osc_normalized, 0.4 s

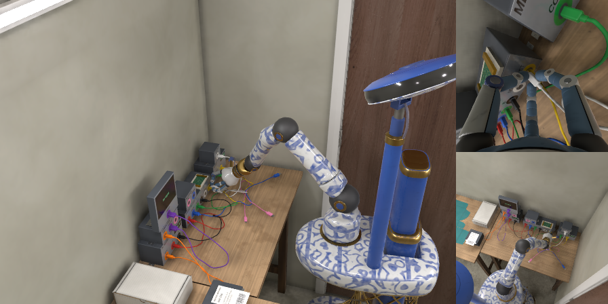R 632 -244 880, 74 -11 -66, -65 12 -75, 14, tips 0 -14 146, 14 7 146, -13 7 146. Base. Camera 140 1453 2189, 20 -82 -54, -98 -21 -4

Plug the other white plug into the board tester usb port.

[0.000, -0.005, -0.026, -0.034, -0.226, 0.001, 0.82, 0.000, 0.000, 0.000, -0.006, -0.004, 0.002, 0.000, 0.000, 0.000, 0.000, 0.000, 0.000]
